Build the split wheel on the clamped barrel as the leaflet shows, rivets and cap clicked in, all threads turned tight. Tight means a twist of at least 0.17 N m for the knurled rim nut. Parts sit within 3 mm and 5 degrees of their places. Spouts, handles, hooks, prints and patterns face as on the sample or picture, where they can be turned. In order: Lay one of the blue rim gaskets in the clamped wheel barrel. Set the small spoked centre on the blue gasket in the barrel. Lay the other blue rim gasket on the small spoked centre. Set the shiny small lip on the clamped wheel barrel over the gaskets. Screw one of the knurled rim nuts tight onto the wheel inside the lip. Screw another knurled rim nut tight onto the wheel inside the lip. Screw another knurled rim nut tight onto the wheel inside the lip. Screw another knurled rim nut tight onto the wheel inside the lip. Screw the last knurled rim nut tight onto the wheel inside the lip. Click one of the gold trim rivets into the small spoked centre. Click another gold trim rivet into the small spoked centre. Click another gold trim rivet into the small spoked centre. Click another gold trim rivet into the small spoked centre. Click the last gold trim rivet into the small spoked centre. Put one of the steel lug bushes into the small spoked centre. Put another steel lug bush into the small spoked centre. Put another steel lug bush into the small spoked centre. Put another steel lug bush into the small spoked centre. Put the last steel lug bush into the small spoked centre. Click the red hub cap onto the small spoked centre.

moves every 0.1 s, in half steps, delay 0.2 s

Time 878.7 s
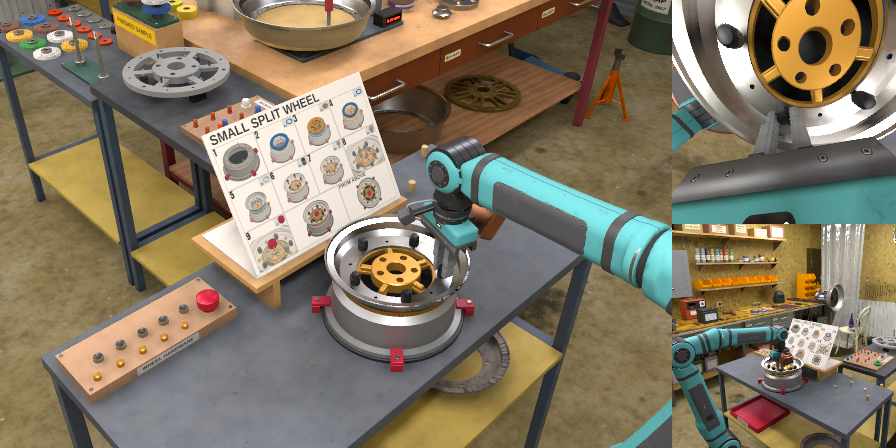C537 R554724511500600500473500596018

hold
hold
hold
R501498498500506500500
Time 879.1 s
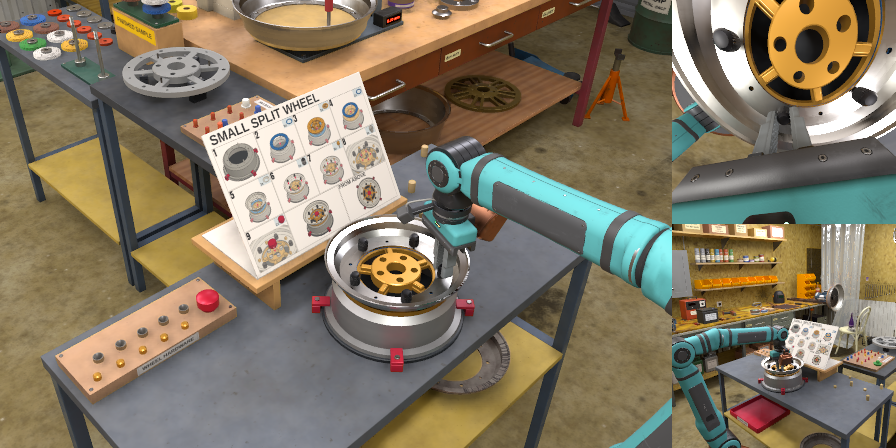C537 R554724511500600500455500589017

R501498498500522500500
R501498498500534500500
R501498498500540500500
R501498498500530500500
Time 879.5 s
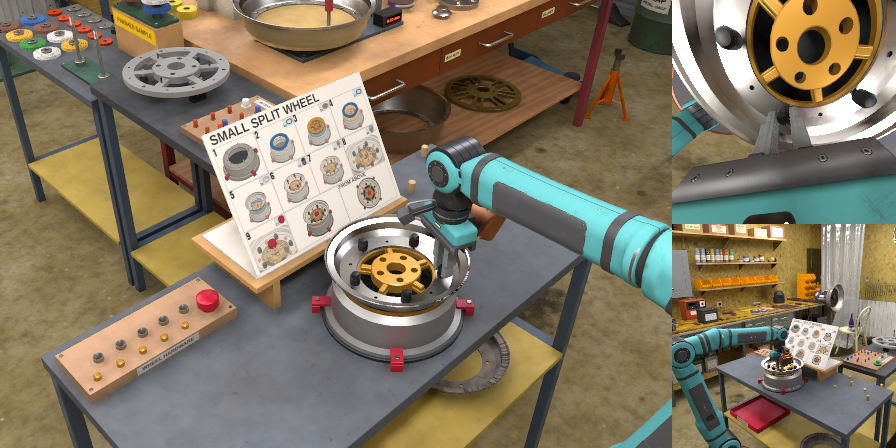C537 R554724511500600500459500591017

hold
hold
hold
hold
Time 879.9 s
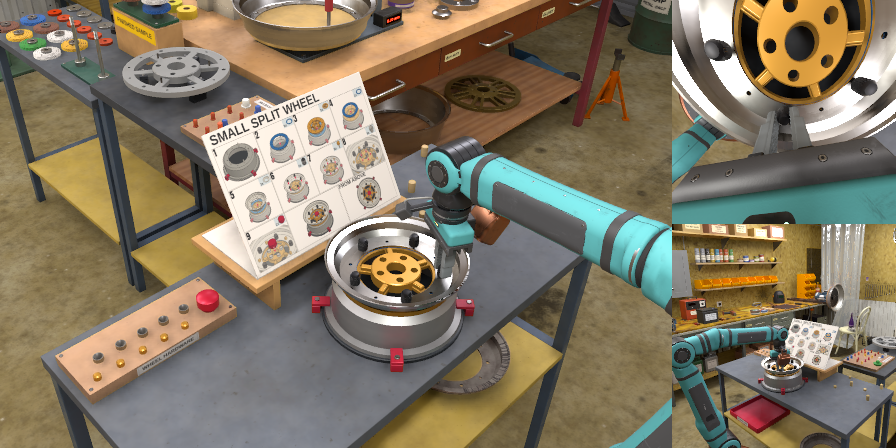C537 R554724511500600500472500596017

R502498499500504500510
R502498499500504500509
hold
hold
R499486498
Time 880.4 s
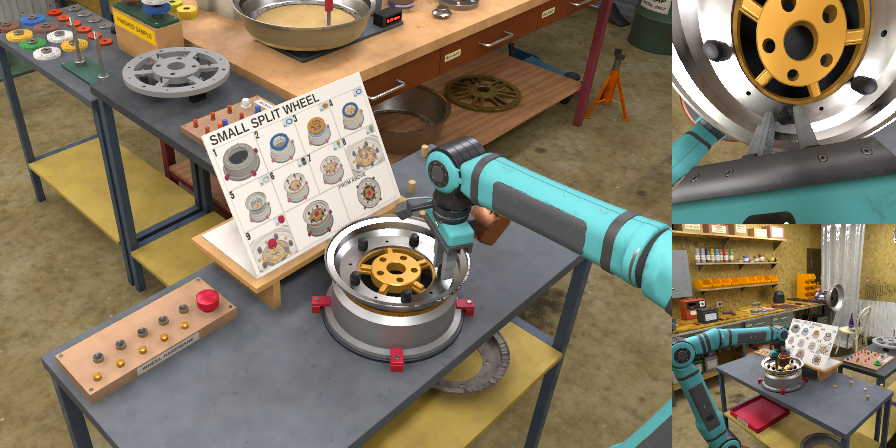C537 R554724511500600500473500596026

R495466496
R477444492
R453426483502498501500
R418428474500494500500
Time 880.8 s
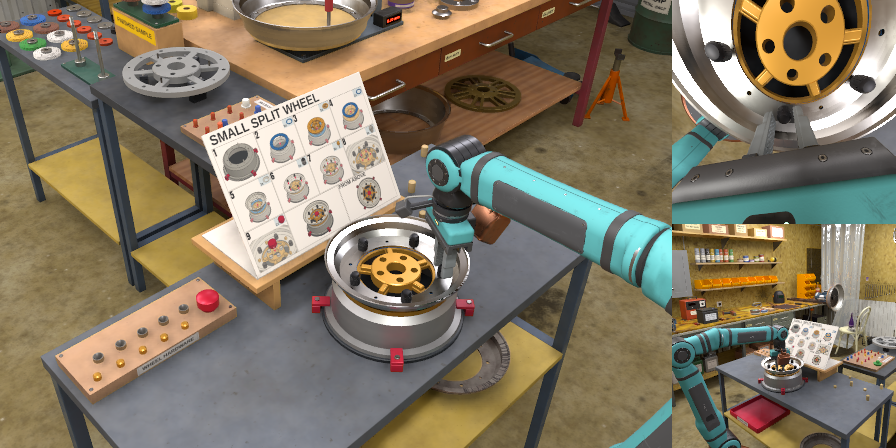C537 R553721511500600500474500596026

R384440462500490500500
R361462455500486500500
R348484450500482500500
R344498448499480502500
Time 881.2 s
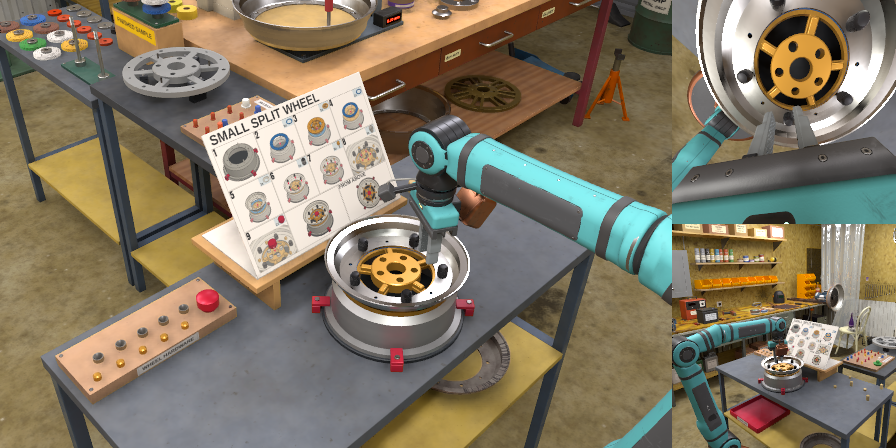C537 R540710507500600501471500596026

R342506448499480502500
R342508449499480502500
R342510448499480502500
R341510449499480502500
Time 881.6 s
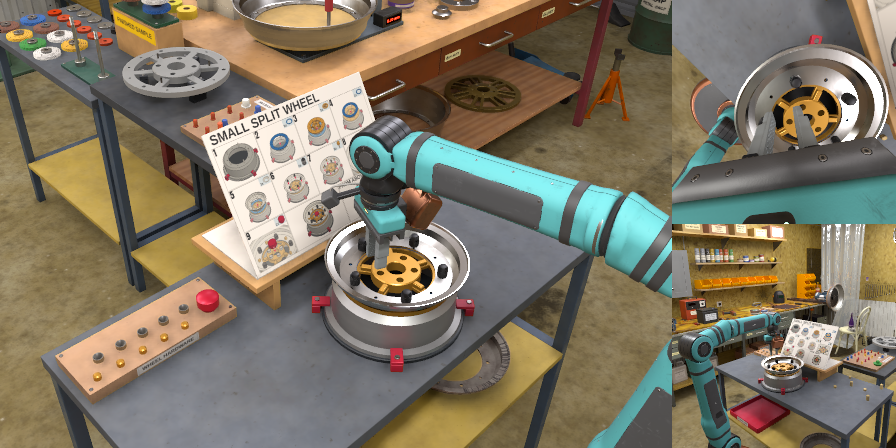C537 R515710499501600501461499592026

R341510449499480502500
R342510449499480502500
R342510448499480502500
R342510450499480502500
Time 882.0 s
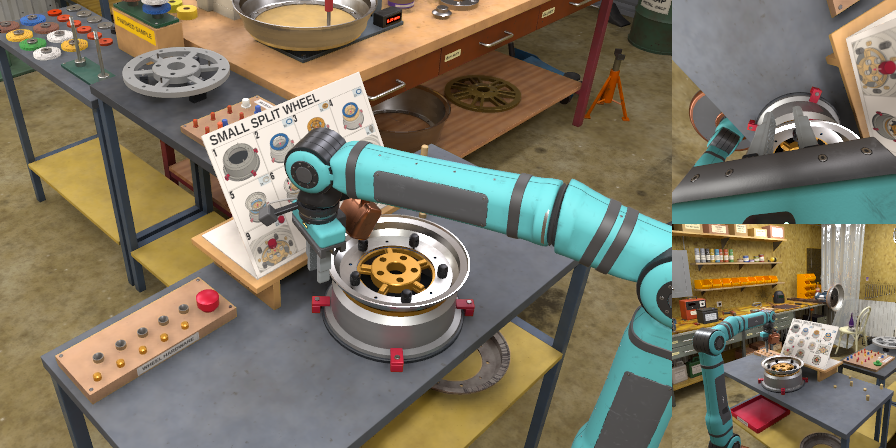C537 R490711491501600501451499587026

R343510450499480502500
R344510450499480502500
R343510449499480502500
R344510449499480502500
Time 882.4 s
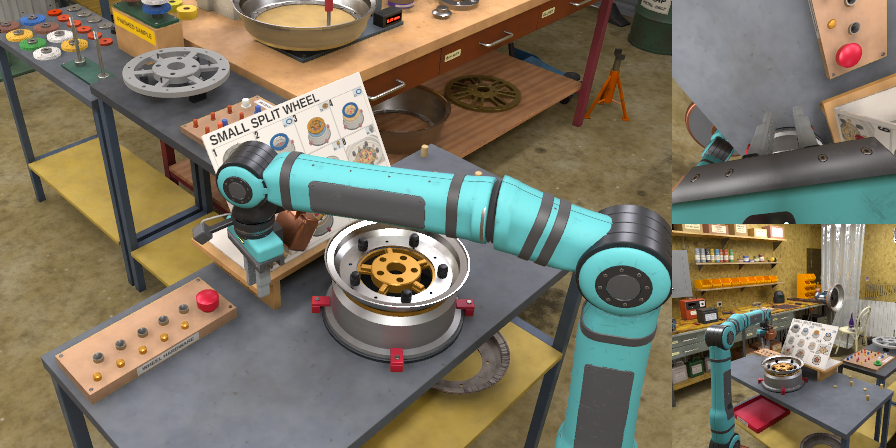C537 R467713484501600501443500582026

R343510451499480502500
R343512451499480502500
R345516452499480502500
R348526452499480501500
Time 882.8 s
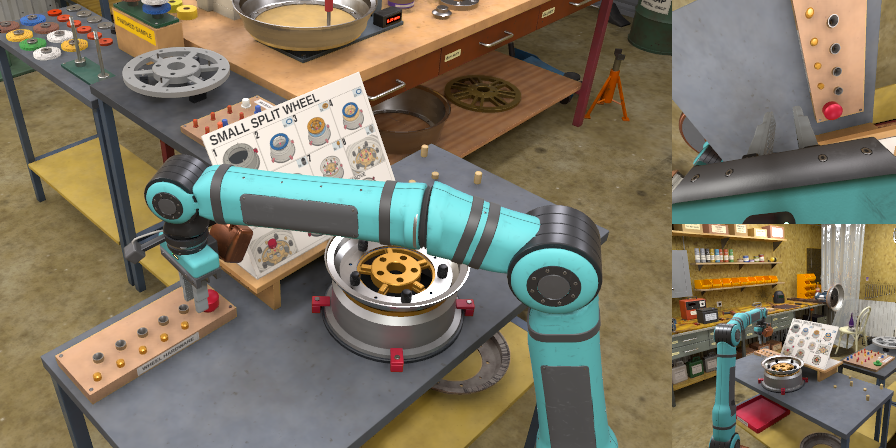C537 R438715476501600501433500574026

R355542453499480501500
R372562459500482503500
R395584465501486501500
R427592476501490502500
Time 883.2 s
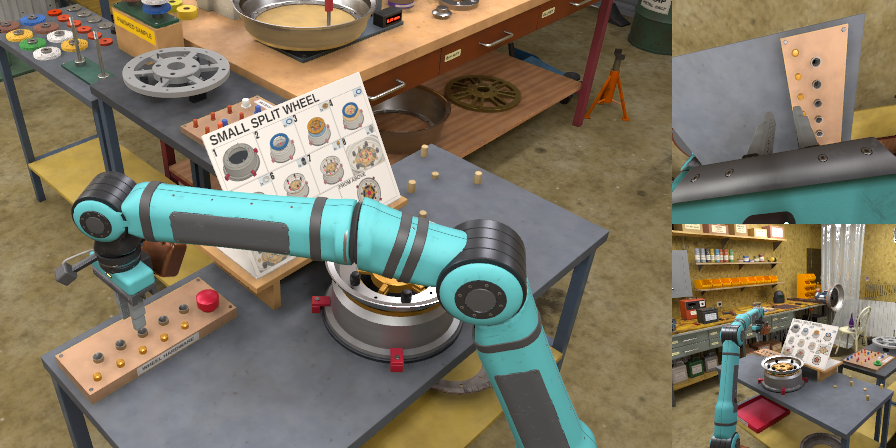C537 R414720468501600500425500566026

R459586485
R481564492
R498534497
hold
